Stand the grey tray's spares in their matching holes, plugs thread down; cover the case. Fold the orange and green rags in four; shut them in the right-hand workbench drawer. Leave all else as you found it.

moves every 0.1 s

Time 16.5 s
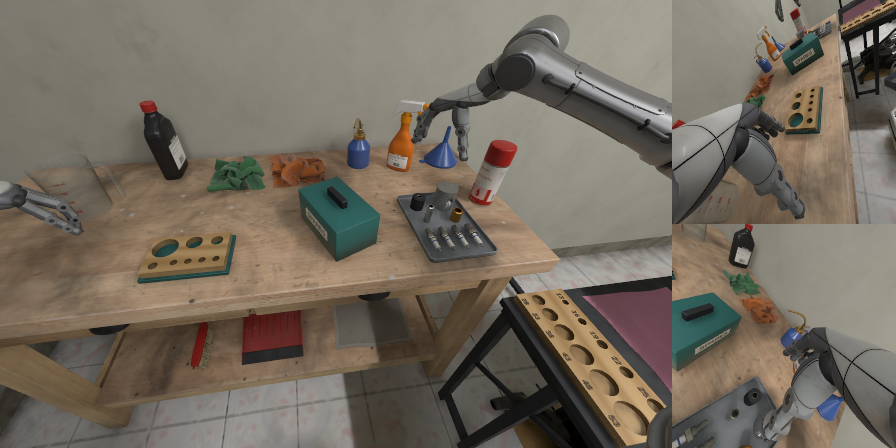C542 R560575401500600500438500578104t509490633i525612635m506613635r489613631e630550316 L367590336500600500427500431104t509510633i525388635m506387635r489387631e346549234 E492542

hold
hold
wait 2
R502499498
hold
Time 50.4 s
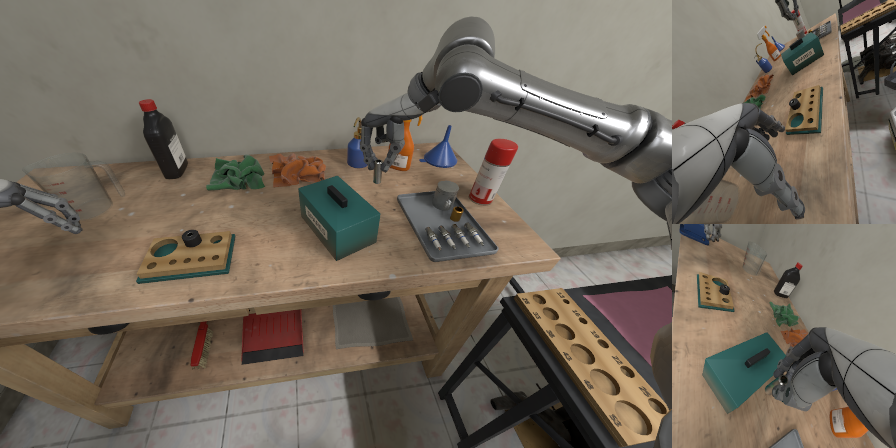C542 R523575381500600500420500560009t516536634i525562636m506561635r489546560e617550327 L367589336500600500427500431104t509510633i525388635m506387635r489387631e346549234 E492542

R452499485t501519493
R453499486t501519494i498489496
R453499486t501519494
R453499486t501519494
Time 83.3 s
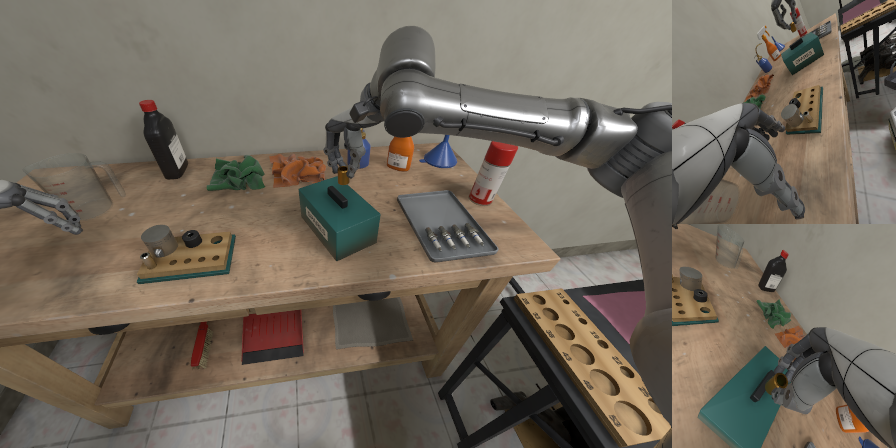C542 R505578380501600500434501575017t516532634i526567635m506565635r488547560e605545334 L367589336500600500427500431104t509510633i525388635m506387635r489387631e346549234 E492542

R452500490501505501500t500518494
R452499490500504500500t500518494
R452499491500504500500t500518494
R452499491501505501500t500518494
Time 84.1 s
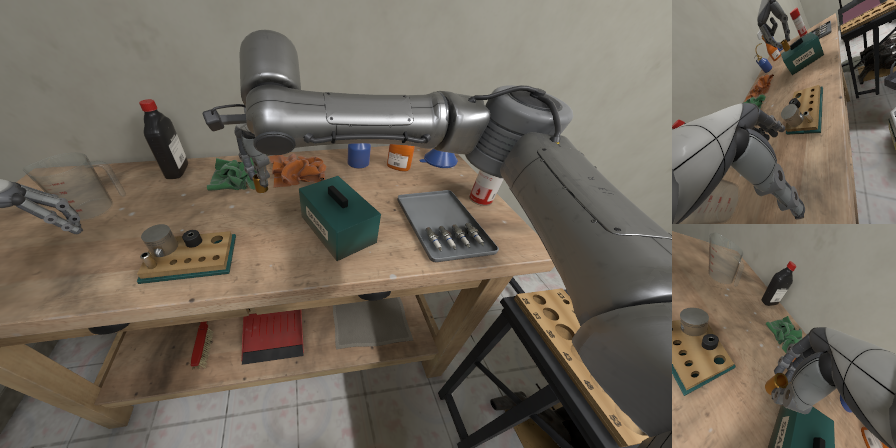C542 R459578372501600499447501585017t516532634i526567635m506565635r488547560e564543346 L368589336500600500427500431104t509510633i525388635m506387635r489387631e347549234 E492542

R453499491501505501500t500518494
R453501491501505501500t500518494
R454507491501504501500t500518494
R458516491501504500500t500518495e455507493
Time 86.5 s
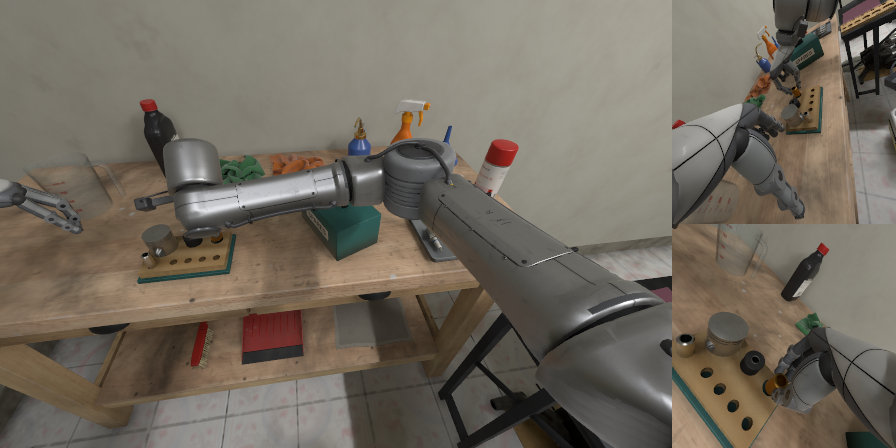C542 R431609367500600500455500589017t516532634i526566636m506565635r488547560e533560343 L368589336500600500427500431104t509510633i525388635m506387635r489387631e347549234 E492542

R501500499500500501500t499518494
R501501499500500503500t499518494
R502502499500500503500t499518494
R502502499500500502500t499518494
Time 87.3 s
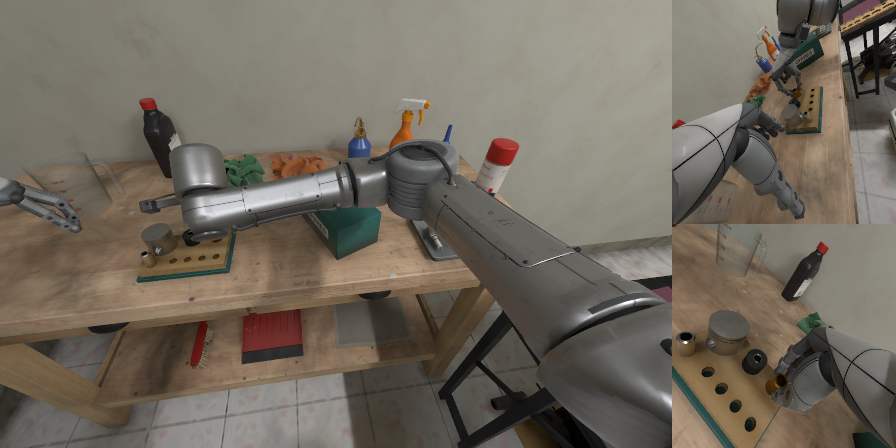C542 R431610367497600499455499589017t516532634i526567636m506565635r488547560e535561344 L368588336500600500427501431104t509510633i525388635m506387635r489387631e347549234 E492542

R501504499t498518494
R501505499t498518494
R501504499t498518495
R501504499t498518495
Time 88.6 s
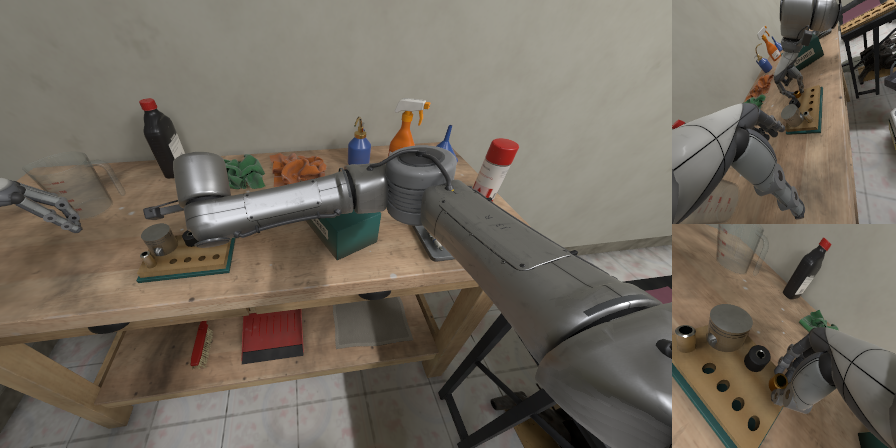C542 R431613367497600500455499589020t515530635i526567636m506565635r488547560e535563343 L368589336500600500427500431104t509510633i525388635m506387635r489387631e347549234 E492542

Rt500500499i500501500m500502500
Rt500499500i500501500
Rt499496500i500505500m500506500
Rt499492500i500511500m500510501r500498505
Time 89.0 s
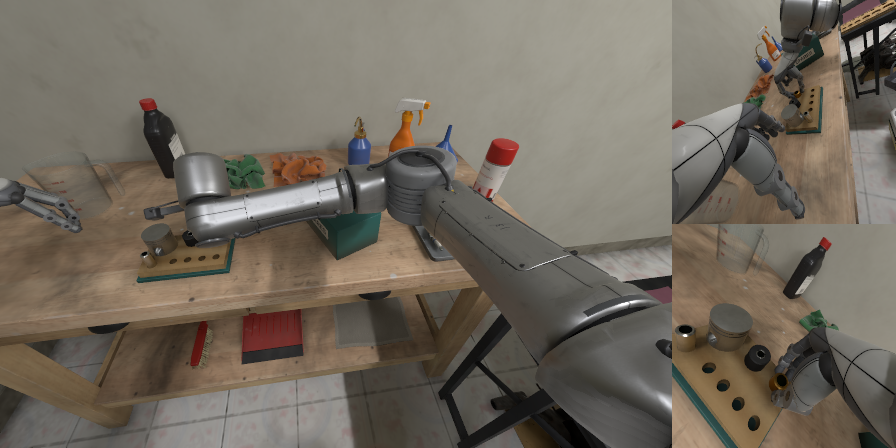C542 R431614367497600499455499589024t515529634i526569636m506568635r488547560e535563343 L368589336500600500427500431104t509510633i525388635m506387635r489387631e347549234 E492542

Rt499494500i499508500r500499505
Rt500498500r501499506
Rr501499506
hold
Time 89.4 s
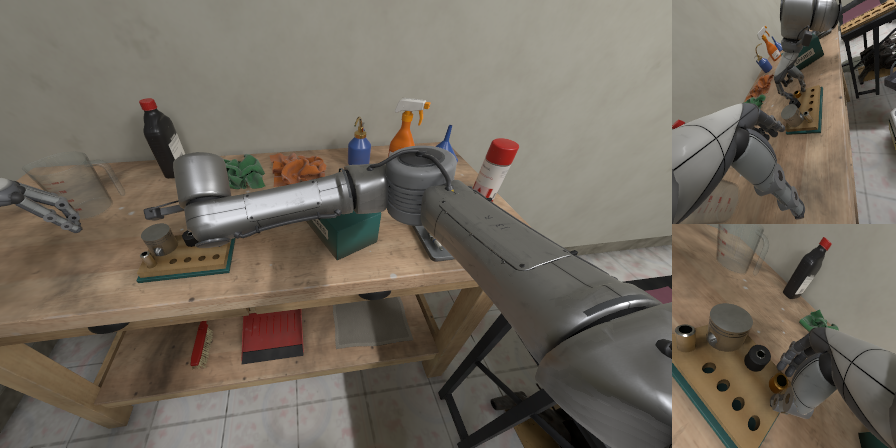C542 R431614367497600499455499589037t514524634i525577636m506576636r489545567e535563343 L368589336500600500427500431104t509510633i525388635m506387635r489387631e347549234 E492542

Rr500498504
hold
hold
hold
R501490499
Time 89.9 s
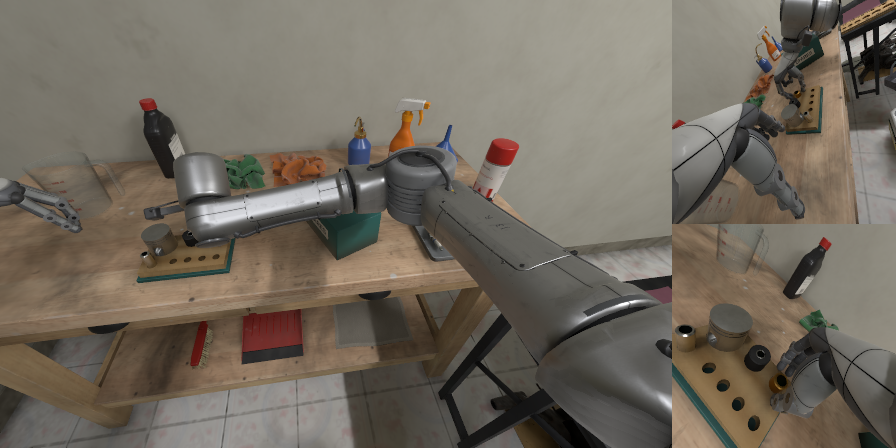C542 R431614367497600499455499589037t514524634i525577636m506576636r489543571e535563343 L368589336500600500427500431104t509510633i525388635m506387635r489387631e347549234 E492542

R501480499
R502470499
R502464499
R501468499
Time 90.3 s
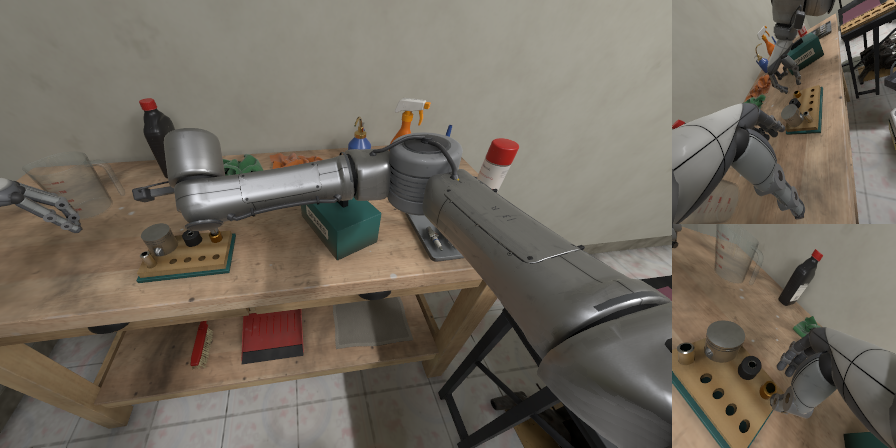C542 R431602367497600500455499589037t514524634i525577636m506576636r489543571e535557344 L368589336500600500427500431104t509510633i525388635m506387635r489387631e347549234 E492542

R501476499e496484500
R501487499
hold
hold
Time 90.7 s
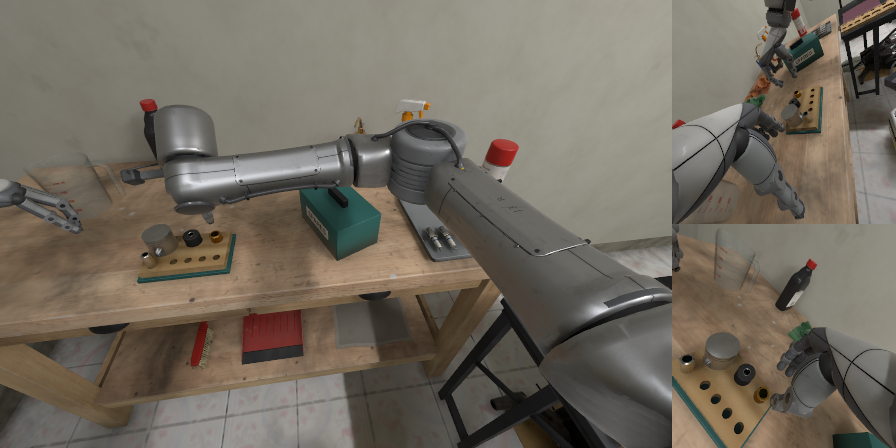C542 R431596367497600500455499589037t514524634i525577636m506576636r489543571e535553344 L368589336500600500427500431104t509510633i525388635m506387635r489387631e347549234 E492542

hold
Rt500499500i500501500m500500499
Rt499492502i499510502m500491494
Rt497480502i496523502m499476476
Rt496473500i494526500m500471456
Rt496474497i494523497m500480457
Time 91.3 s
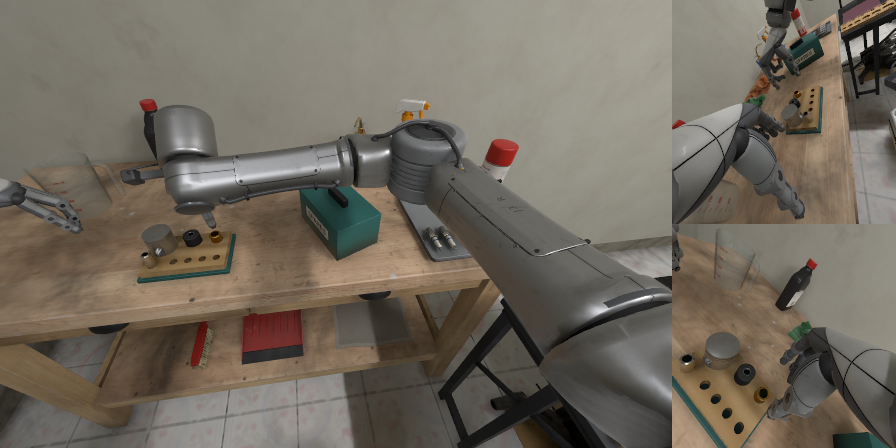C542 R431596367497600500455499589053t511507636i522598638m505553612r489543571e535553344 L368589336500600500427500431104t509510633i525388635m506387635r489387631e347549234 E492542

Ri494514497m501493473
Rm501500487
Rm501501494
Rm500501496
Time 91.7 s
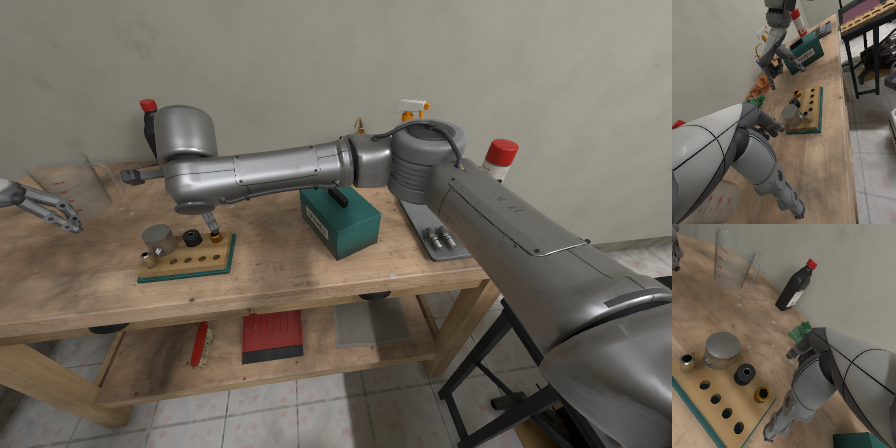C542 R431596367497600499455499589072t509490633i516611635m507547582r489543571e535553344 L368589336500600500427500431104t509510633i525388635m506387635r489387631e347549234 E492542

R505495500500499500500t501506501i500497501
R511487501500497499500t501509501i500493501
R520478503501494497500t502512501i500490501
R528470505502492496500t502511500i500490500
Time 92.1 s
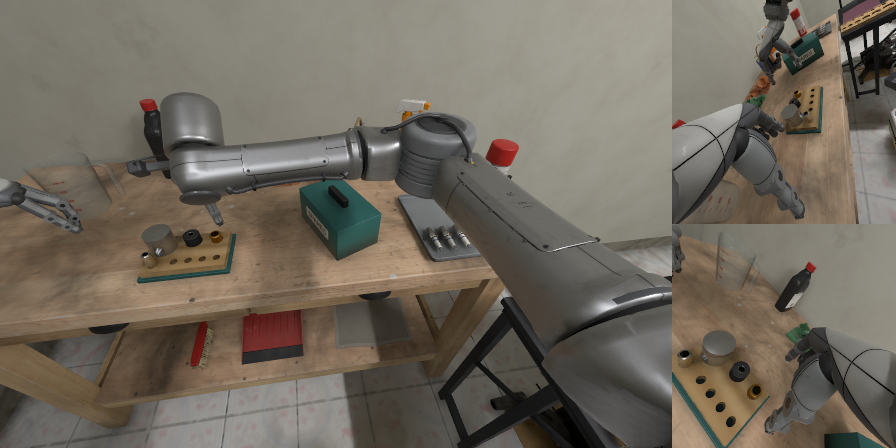C542 R435592368499600500451499587060t510499634i516603636m506547580r489543571e539550345 L368589336500600500427501431104t509510633i525388635m506387635r489387631e347549234 E492542

R535468505503490495500t502510500i500491499
R541473506503489495500t502509500i500491500e535480503
R545481506504489496500t502510500i500490500e541486502
R547487506504489496500t502510500i500490500e544491500
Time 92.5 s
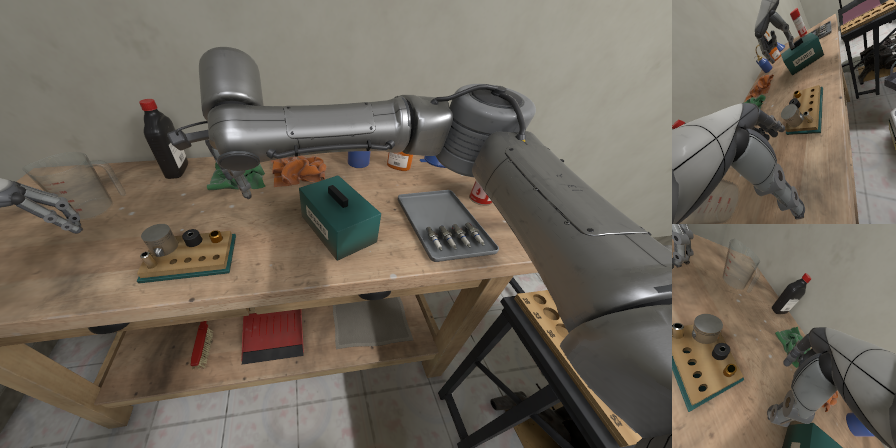C542 R452580372505600506438498578042t512511634i516591636m506547580r489543571e555542347 L368589336500600500427501431104t509510633i525388635m506387635r489387631e347549234 E492542

R549493506504490496500t502509500i500490500
R550497506504490496500t502509500i500490500
R549498505504490496500t501508500i500489500
R549499505504490496500t501507500i500489500
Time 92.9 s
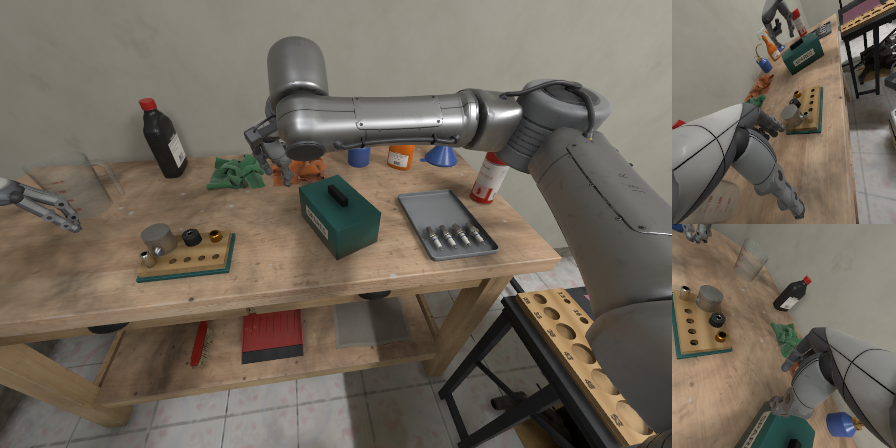C542 R473578375509599514426497568025t514522634i516579636m506547580r489543571e576541345 L368588336500600500427501431104t509510633i525388635m506387635r489387631e347549234 E492542

R549499505505491496500t501508500i500493499
R550500505505491496500t502509500i500493499e546497485
R550500505504490496500t500500499
R550500505504490496500t500505498i501490498m500500498r500500499
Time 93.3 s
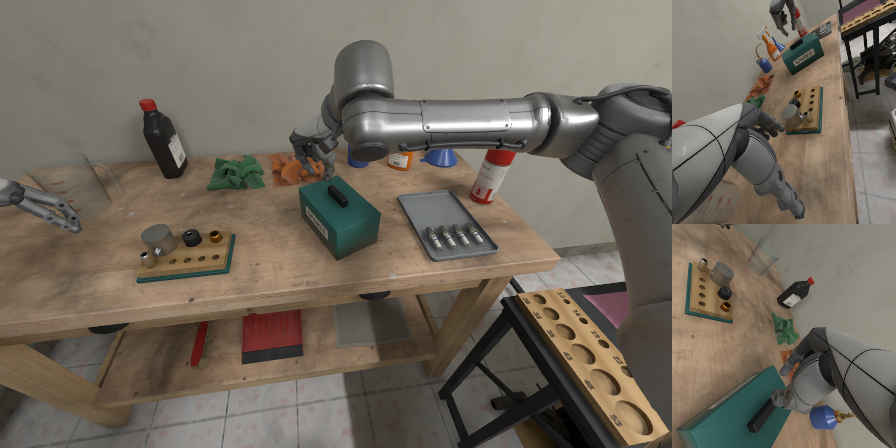C542 R494579378511597523417497556012t515531634i517570635m506547580r489543571e597541338 L367589336500600500427501431104t509510633i525388635m506387635r489387631e347549234 E492542

R549499505504491496500t500501500i499500500m501500500r500500501
R549499505504491496500i499500501m500500501
R549500505504491497500m500500501r500500501
R550501505505490497500t500502500i500498500
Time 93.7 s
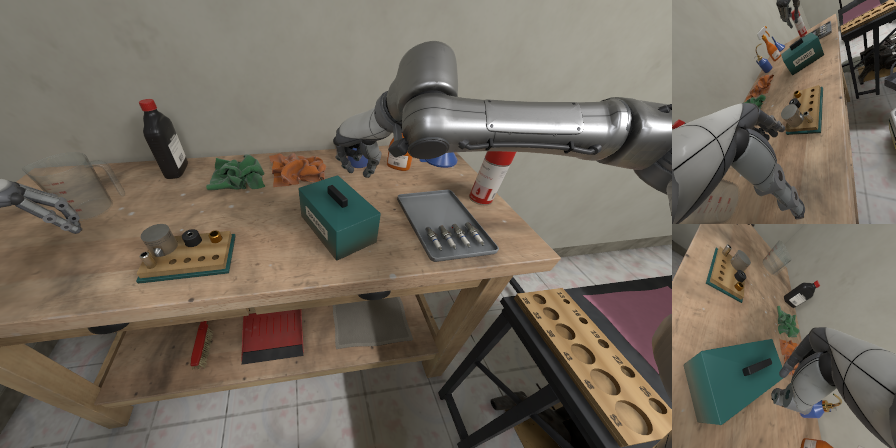C542 R515579381513594532410498543010t515532634i516569636m507547580r489543572e616540327 L367589336500600500427501431104t509510633i525388635m506387635r489387631e347549234 E492542

R550501503505490497500t501510498i502489497m500500497r500500497
R550503500505490497500t500502500i500500499m500501500r500500499e535493465
R550505497505490497500i500503501m500500501e532491463
R550507494506489497500r500500502
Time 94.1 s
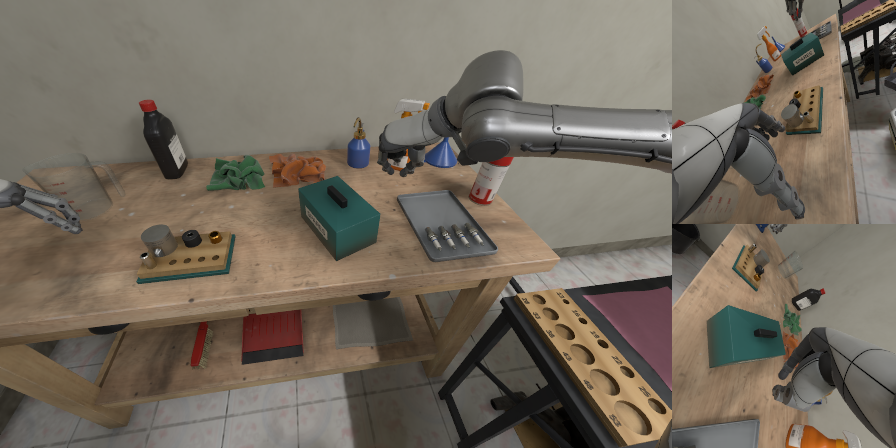C542 R536580382511590541404499528005t516536634i517565635m507547580r489543570e632538311 L367589336500600500427501431104t509510633i525388635m506387635r489387631e346549234 E492542

R549509492506489498500r500500501
R548511490506489499500
R548512487506488499500
R547513485507488499500
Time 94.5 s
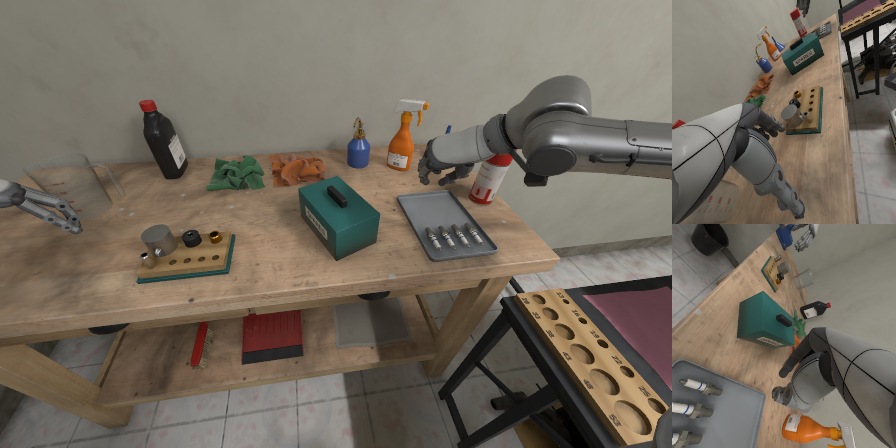C542 R557585378504586551401498511007t516534634i517568636m507547581r489543571e643534291 L367589336500600500427501431104t509510633i525388635m506387635r489387631e346549235 E492542

R546514485507489499500
R547515486506488499500
R546518487506488499500
R543522487506489499500
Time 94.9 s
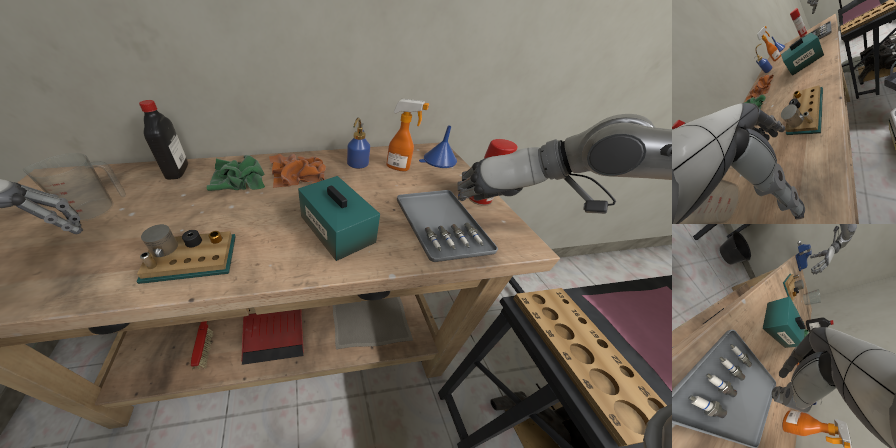C542 R577592373495580560400499493007t516534634i517568636m507547581r489543571e648528275 L367589337500600500427501431104t509510633i525388635m506387635r489387631e346549235 E492542

R535526490504491499500
R523530494502493499500
R513531498501496499500
R505528500
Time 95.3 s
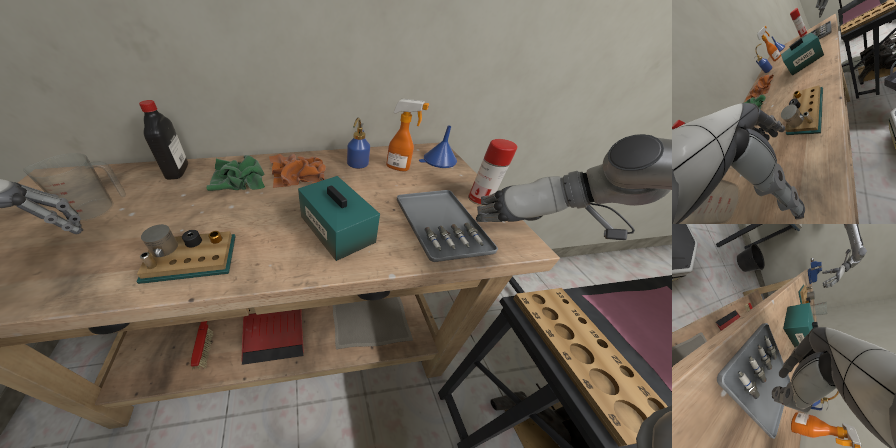C542 R587603371489577563401500484007t516534634i517568636m507547581r489543571e649529272 L367589337500600500427500431104t509510633i525388635m506387635r489387631e346549235 E492542

R501521500
R499515500500500500500
R500510499
R500504499
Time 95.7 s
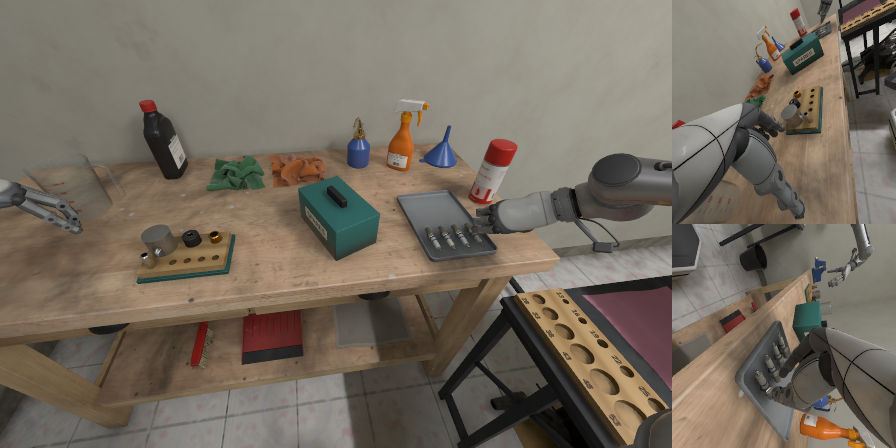C542 R588612371489577563401500483007t516534634i517568636m507547581r489543571e649532275 L367589337500600500427500431104t509510633i525388635m506387635r489387631e346549235 E492542

hold
hold
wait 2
R500499499
R499499499
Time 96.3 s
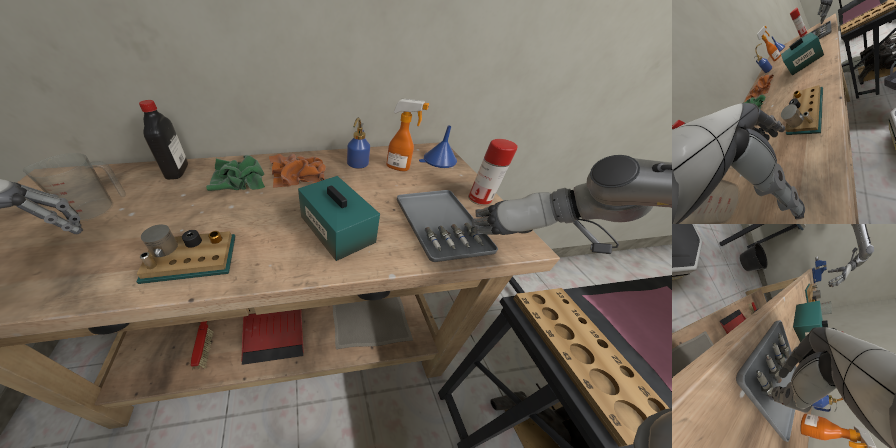C542 R587612371489577563401500483007t516534634i517568636m507547581r489543571e649532275 L367589337500600500427500431104t509510633i525388635m506387635r489387631e346549235 E492542

hold
hold
hold
R500501500
R500504500
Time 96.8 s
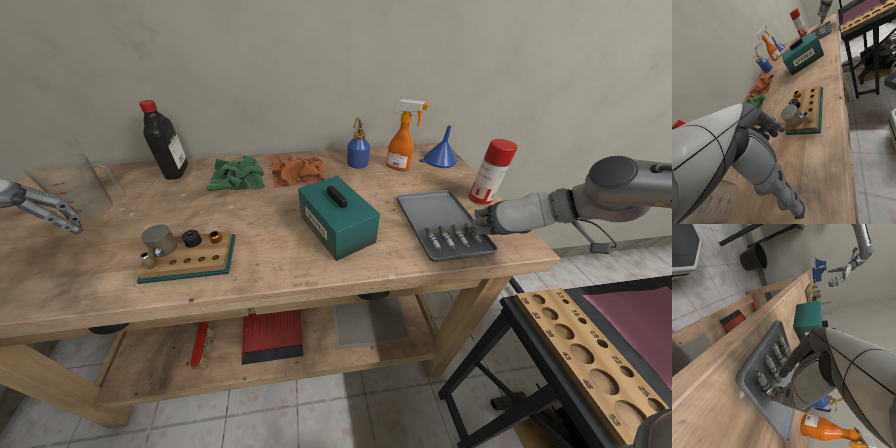C542 R587612372489577563401500483007t516534634i517568636m507547581r489543571e649532275 L367589337500600500427500431104t509510633i525388635m506387635r489387631e346549235 E492542

R500507501
R501509501
R501509501
R500509501
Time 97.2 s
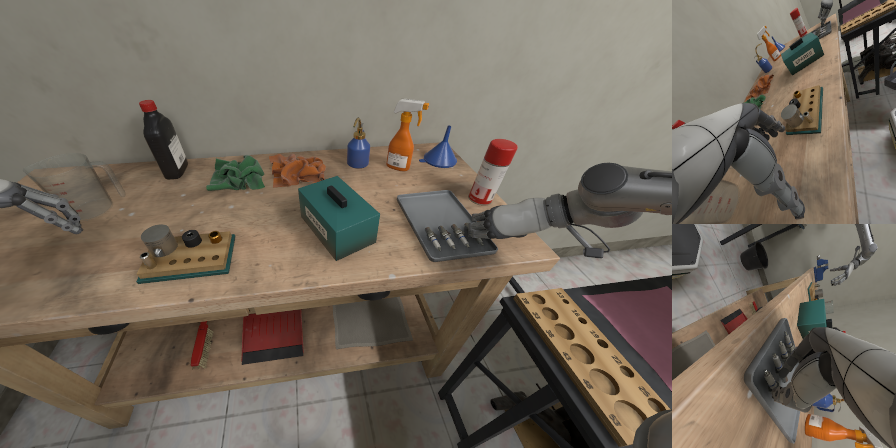C542 R587616372489577563401500483007t516534634i517568636m507547581r489543571e649534277 L367589337500600500427500431104t509510633i525388635m506387635r489387631e346549235 E492542

R499508501
R500506500e499502505
R500504500e499500504
R500503500
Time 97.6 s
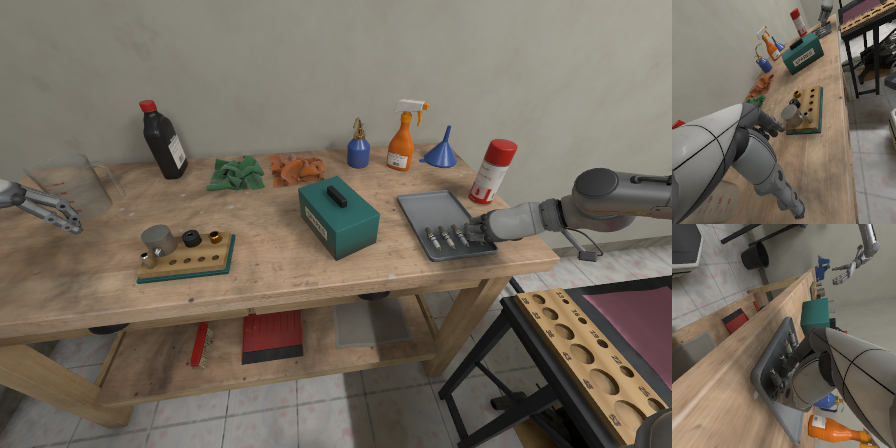C542 R587619373489577563401500483007t516534634i517568636m507547581r489543571e649535279 L367589337500600500427500431104t509510633i525388635m506387635r489387631e346549235 E492542

hold
hold
hold
Rt500503501i500495500
Rt501504501i500494500
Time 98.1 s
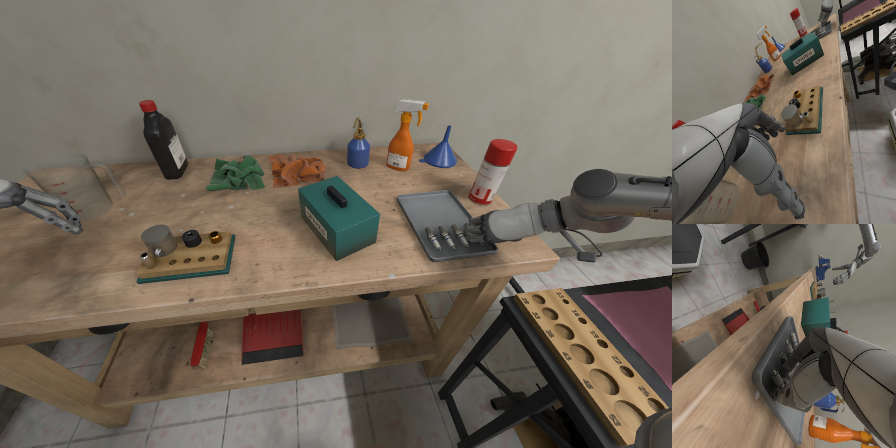C542 R587620373489577563401500483007t516534634i517567636m507547581r489543571e649536279 L367589337500600500427500431104t509510633i525388635m506387635r489387631e346549235 E492542

Rt501505500i501494500
Rt501506500i501493500
Rt501505499i501495499
Rt501512496i502487495m500500497r500500498
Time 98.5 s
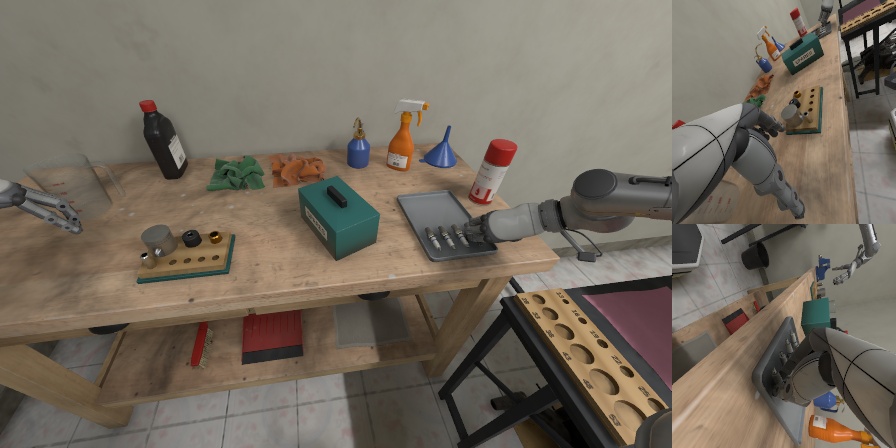C542 R587620373489577563401500483001t516538635i517562637m507547581r489543571e649536279 L367589337500600500427500431104t509510633i525388635m506387635r489387631e346549235 E492542

Rt502520492i503480491r500500497
Rt503523491i504479490m500500496r500500497
Rt503523491i504479491m500500497r500500497
Rt502523492m500500497r500500497
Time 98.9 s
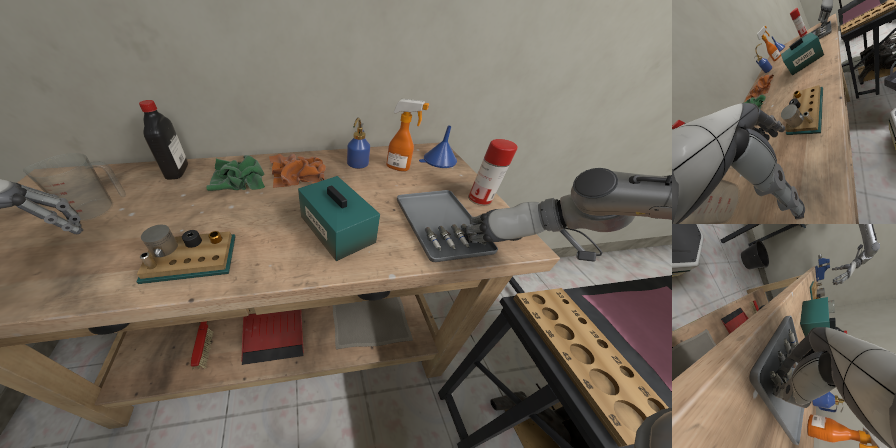C542 R587619374489576564401500483000t517539634i526559635m507547576r489543568e649536279 L367589337500600500427500431104t509510633i525388635m506387635r489387631e346549235 E492542

Rt503523491m500500497r500500497
Rt504523492i492483492m500500497r500500497
hold
Rt505520493i492485493m500500497r500500498
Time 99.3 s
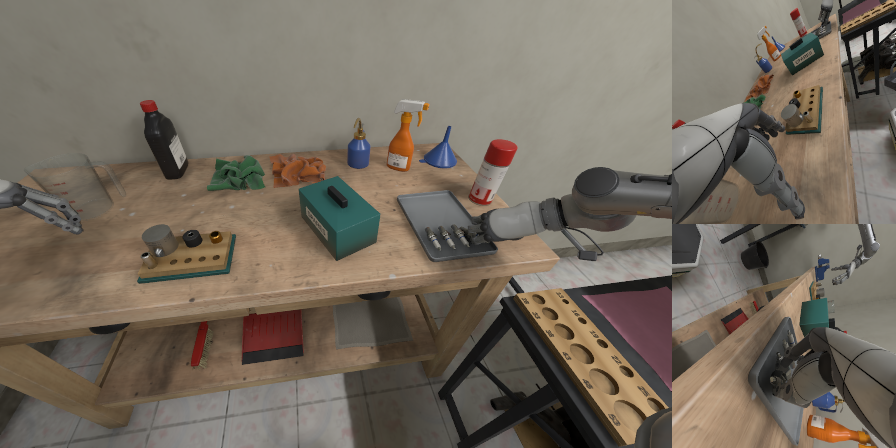C542 R587619373489576564401500483000t516538635i527557635m507547573r489543564e649535279 L367589337500600500427501431104t509510633i525388635m506387635r489387631e346549235 E492542

Rt502509497i496492497m500500499r500501500
Rt500501500i504498500m500500502r500500501
R500501500t500501499i506499499
Rt500501499m500500502
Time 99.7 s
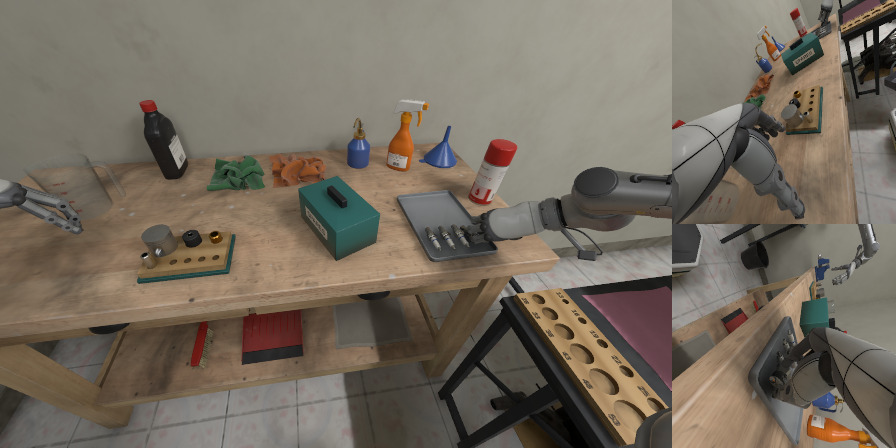C542 R587619374489576564401500483001t516535635i527556635m507547574r489544565e649535279 L367589337500600500427500431104t509510633i525388635m506387635r489387631e346550235 E492542

Ri502502500
Rt500501499i501505501m500500501r500500502
Rt500499499i495512502m500500503r500500504
Ri490514502m500500505r500500505
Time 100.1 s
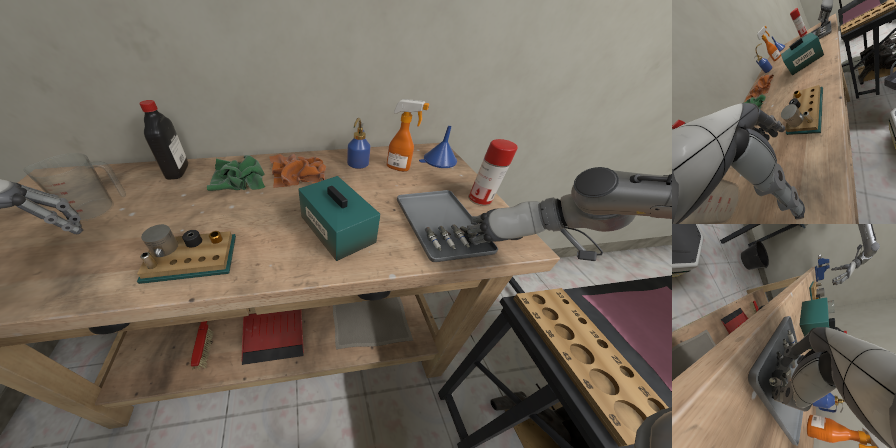C542 R587619373489576564401500483002t516534634i527557633m507547575r489543567e649536279 L367589337500600500427500431104t509510633i525388635m506387635r489387631e346549235 E492542

Ri487515502r500500504
Ri487511501m500500503
Ri495502500
R500498499i500497500r500500501
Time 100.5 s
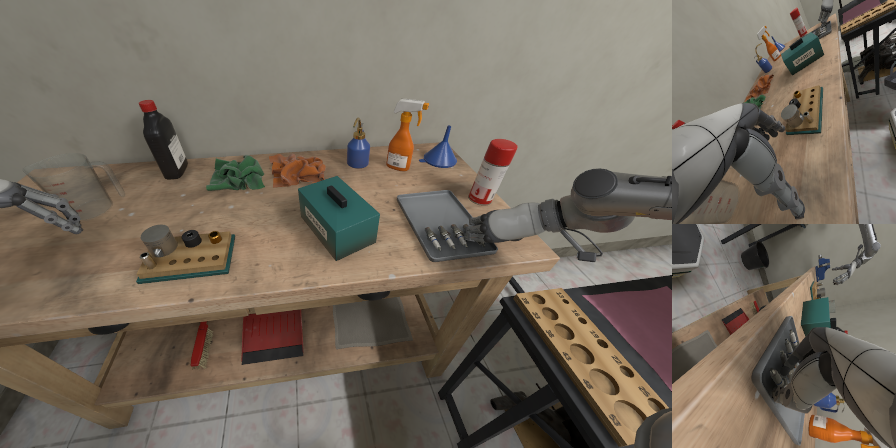C542 R587620373489577563401500483010t516533634i516573636m507547579r489543570e649536279 L367589337500600500427500431104t509510633i525388635m506387635r489387631e346549235 E492542

R501494498i501495499
R501490498499500500500
R501485498495499499500
R501483498490499498500
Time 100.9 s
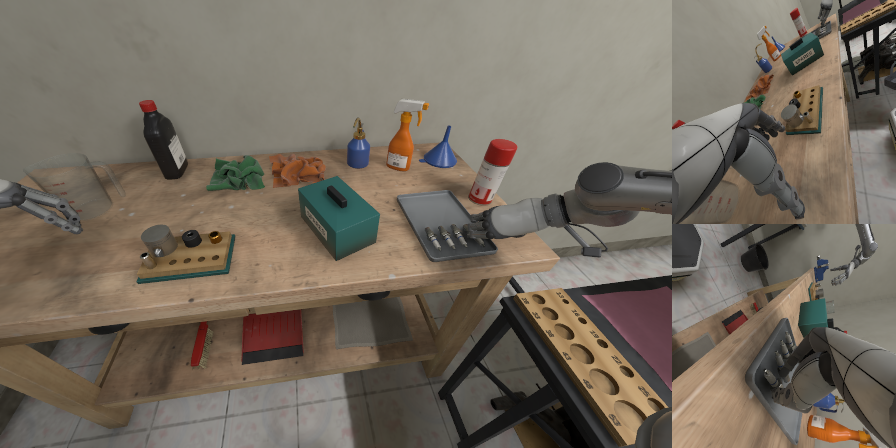C542 R587616373489579561402500482008t516533634i517568635m507547580r489543571e648534278 L367589337500600500427500431104t509510633i525388635m506387635r489387631e346549235 E492542

R501485499486499497500
R501488500485498497500
R501490501484498497500
R500491500484498497500
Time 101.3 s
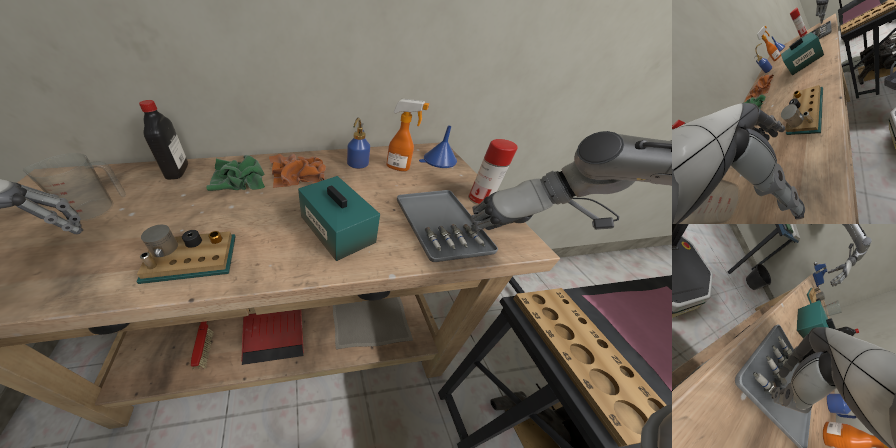C542 R588611372492590542402500480008t516533634i517568635m507547580r489543571e647535283 L367589337500600500427500431104t509510633i525388635m506387635r489387631e346549235 E492542

R500491500484498497500
R501492500484498497500
R501494500487499497500
R500495500492499498500
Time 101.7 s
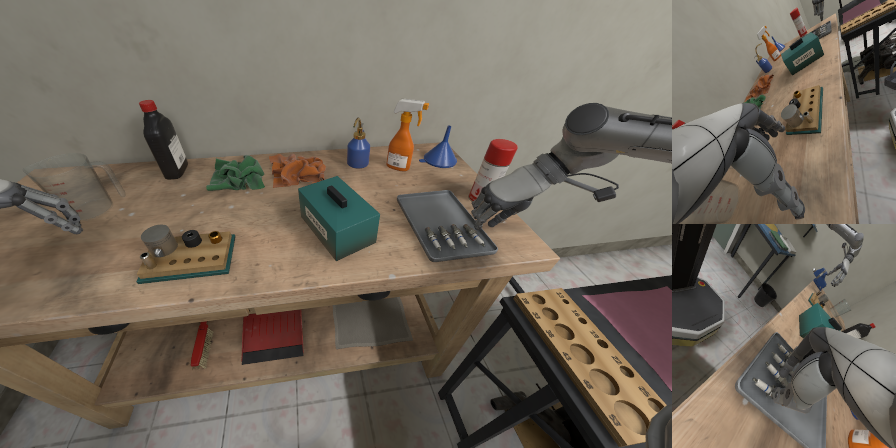C542 R588608371495598521403500477008t516533634i517568635m507547580r489543571e644537291 L367589336500600500427500431104t509510633i525388635m506387635r489387631e346549235 E492542

R500497499496499499500
hold
hold
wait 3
Rt499495502i500508502m499500506
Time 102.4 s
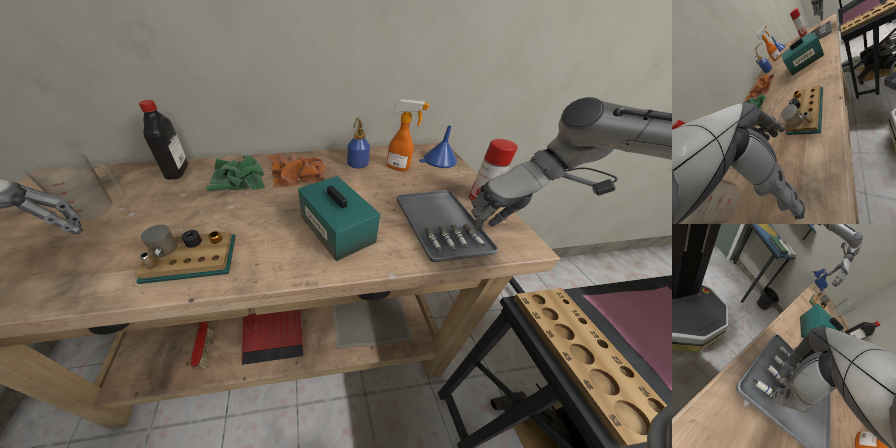C542 R588608371496598517403500476008t516533634i517568635m507547580r489543571e643537293 L367589336500600500427500431104t509510633i525388635m506387635r489387631e346549235 E492542

R500499499t497481503i502522503m499503523
Rt495468502i505533502m498526547
Rt494464498i507534498m500560548
Rt496473496i507523497m501562531
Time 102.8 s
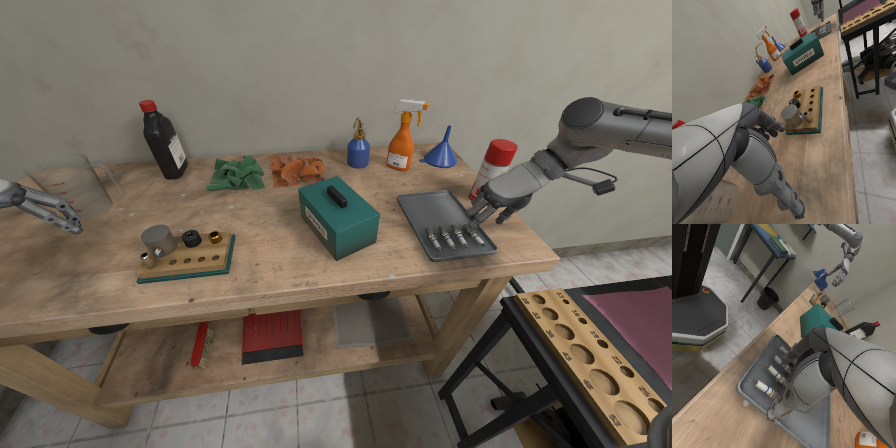C542 R588608371496598517403500476066t511504636i521601638m505570626r489543571e643537293 L367589336500600500427500431104t509510633i525388635m506387635r489387631e346549235 E492542

Ri505511497m502537508
Rm501516500
hold
Rt500502500i500497500m500497500
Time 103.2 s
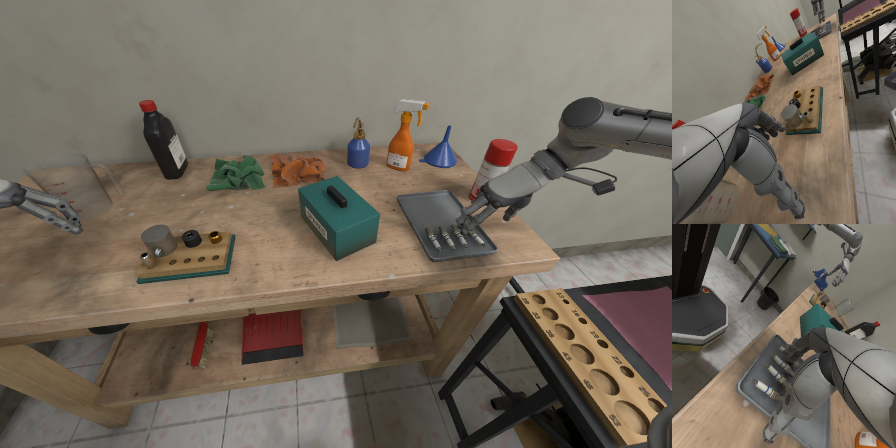C542 R588608371496598517403500476104t509490633i526612635m507611635r489543571e643537293 L367589336500600500427500431104t509510633i525388635m506387635r489387631e346549235 E492542

R500500499t501506501i500493501m500490500
R500501499t501509501i500490501m500488500
R500503499500499500500t502510500i500490500m500490500
R500504499500498500500t502510500i500489500m500490500e497500506
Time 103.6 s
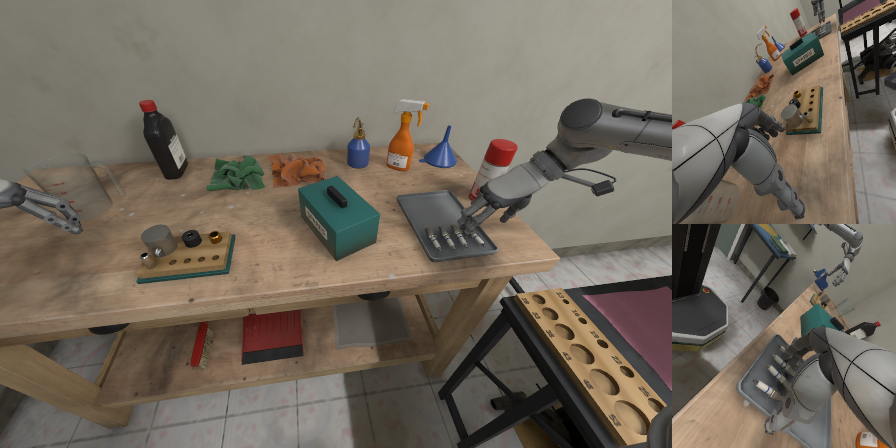C542 R588608371496598517403500476086t510499634i526601636m507600635r489543571e643538293 L367589336500600500427500431104t509510633i525388635m506387635r489387631e346549235 E492542

R500504499500498500500t502510500i500490500m500489500
R500503500t502510500i500490500m500489500
R500504499500499500500t502511500i500490500m500489500
R499504499500498500500t502511500i500489500m500489500
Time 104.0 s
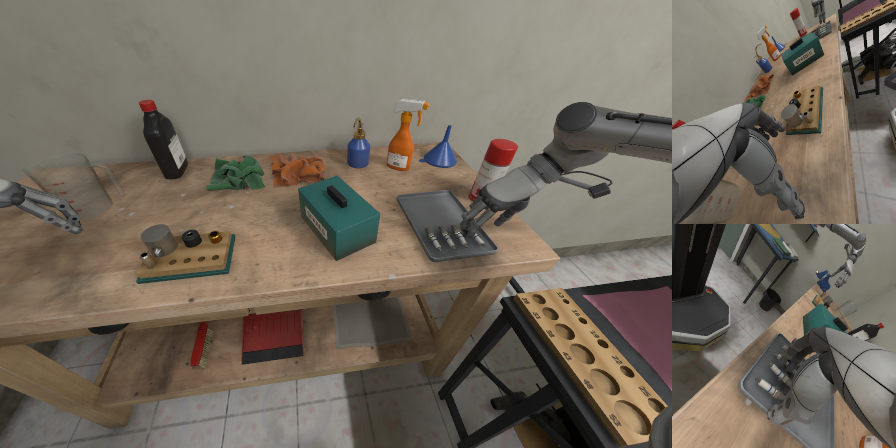C542 R588610371496599517403500474060t512511634i526589636m506586635r489543571e643538294 L367589336500600500427500431104t509510633i525388635m506387635r489387631e346549235 E492542

R499503499t502511500i500489500m500489500
R500502499500499500500t502510500i500489500m500489500
R501502499t501509501i500489500m500489500
Rt501509501i500494500m500495500
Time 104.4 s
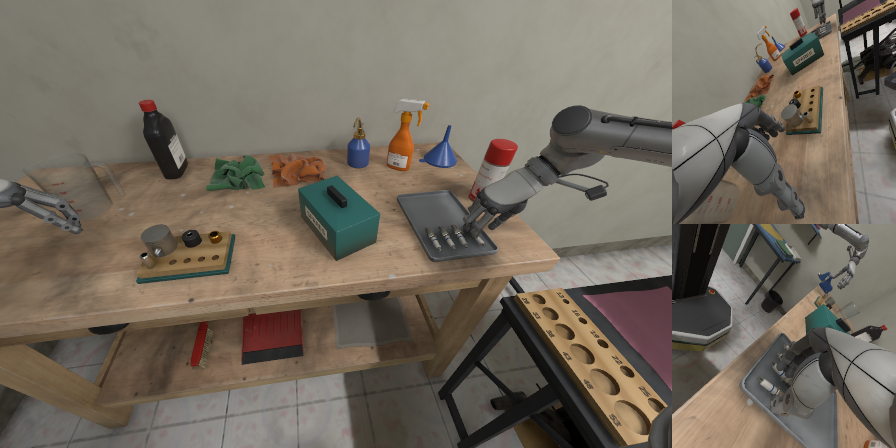C542 R588612371495599516404500472034t514523634i526575636m506573636r489543571e642539295 L367589336500600500427500431104t509510633i525388635m506387635r489387631e346549235 E492542

R500500499t502510500i500494500m500495500
Rt500503499i500496499m500497499
Rt501508497i499491498m500493498r500500498
Rt500502500i500498500m500499500r500501500
